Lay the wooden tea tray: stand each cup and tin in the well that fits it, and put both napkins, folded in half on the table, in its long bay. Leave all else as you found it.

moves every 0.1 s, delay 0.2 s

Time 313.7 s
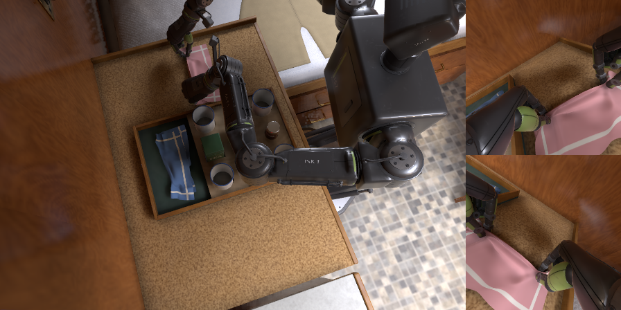C571 R459737429506599484407500463000t516537624i517552625m507545563r490543556l478541551e545684483 L471739389496598520597499524000t515459626i517447626m506455563r490457556l478458550e517686310

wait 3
L501499499
R501498499t500505498i501497499m500500502r500500502l500500501 L501498499500500501500t501483494i502517493m500500502r500500502l500501501
Rt499495500i499508501m500499505r500497503l501499503 Lt500500498i499500498m500501506r500502506l501501503
Rt499488500i498517501m500500506r500498505l500499505 Lt500513499i498486500m500501510r500502505l501502507
R501496499t499486500i498518500m499499508r500498508l501498507 L502496499t501516499i499482500m500501509r500502507l501501505
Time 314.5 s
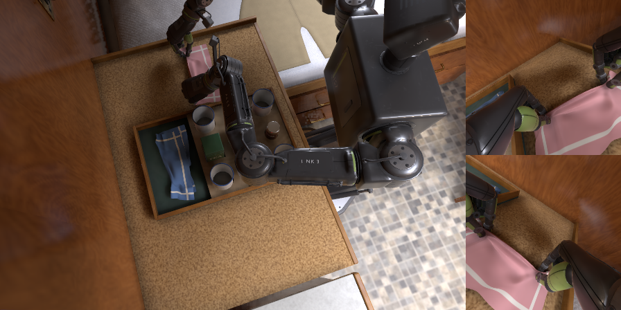C571 R459737429506599484407500463000t516537624i517553625m507545565r490542558l478541552e545684483 L471739389495598520597500524000t515459625i516446626m506456565r490458558l478459552e517686310

R501494499t500490500 L502493499t500517499i499483500
R501490499m500499504l501499504 L501490500t500509499i500493499r500500504l500500502
R501488499i500501500m500500502r500500502 L501488499t500503500r500500502
R501487499 L501488499i500501500l500500502
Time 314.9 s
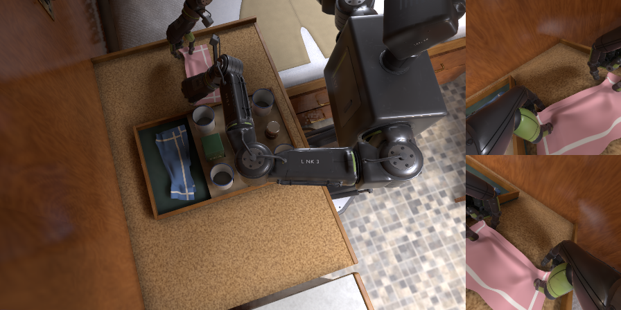C571 R459735429506599484407500463018t515524624i515570625m506543573r490540565l479539559e545683483 L471737389495598520597500524019t515477624i515429625m506457574r490460565l479460557e517685310

R501489499 L501489499
R501493499 L501493499
Ll500501501
hold
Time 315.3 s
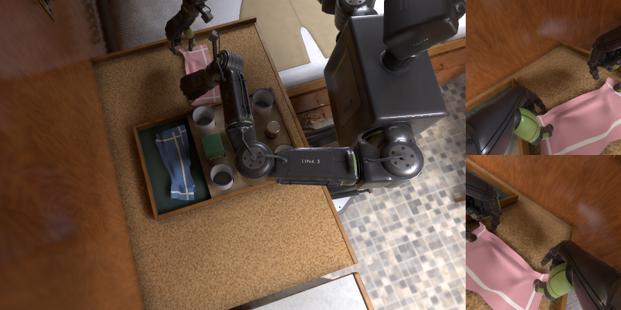C571 R459731429506599484407500463019t515523624i515570625m506544574r490540566l479539560e545682483 L471733389495598520597500524019t515477624i515429625m506457574r490460566l478460559e516683310

hold
R499500503503499495500 L498501494496500494500
R497503506506498491500 L495504490493501488500
R497506505506498491500 L495507491494502487500
R498509503505498493500 L497509493495502490500
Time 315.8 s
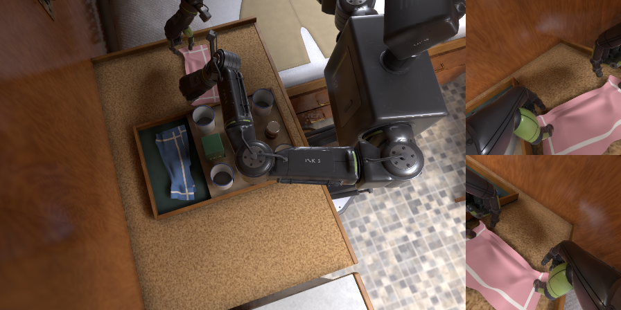C571 R459732430513598488408507462019t515523624i515570625m506544574r490540566l479539560e542682481 L470734387504599515597493523019t515477624i515429625m506457574r490460566l478461560e516683311

R500508502503499496500 L499508496497501495500
R502506500 L501506499
R502504499 L501504499
L501502499500500500500
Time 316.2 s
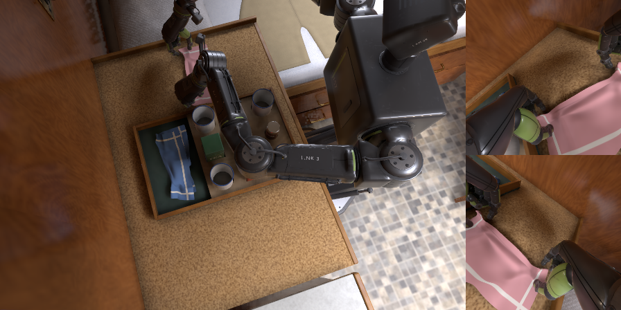C571 R458736432520598493409516461019t515523624i515570625m506544574r490540566l479539560e538683479 L469738385514599510596484522019t515477624i515429625m506457574r490460566l478461560e517684314

R501500499
Li499500500
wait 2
R503502500498501506500t500505500i500497500 L503501499499499507500t500495500i500504500e499498501
R504503500496502511500e519502513 L504502499497499513500
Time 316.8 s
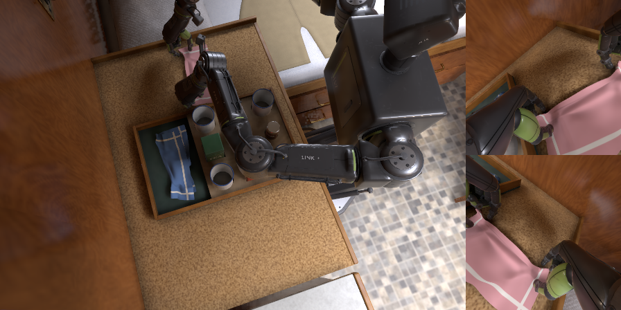C571 R458737432520598493409515461018t515523624i515570625m506544574r490540566l479539560e538683479 L469739385514599510596484522018t515477624i515430625m506457574r490460566l478461560e517684314

R505502500497501508500i500497500e515499510 L504501499498499509500t500495500i500504500
R503501500499500503500t500504500i500497500 L503501500499499503500t500496500i500504500e501505503
Ri500496500 Lt500496500i500504500e502510502
Rt500504500i499500500 L501500499t500496500i500504500
